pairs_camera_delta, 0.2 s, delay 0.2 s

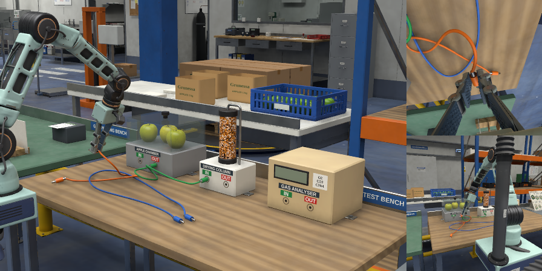R -386 43 2062, -34 84 42, -56 18 -81, 14. Base. Camera 651, 0 -97 -22

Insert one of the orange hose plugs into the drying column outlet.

position x=+103 y=+11 z=-44 rotation rx=+0.6 ry=+25.9 rz=+6.3 grip=-14
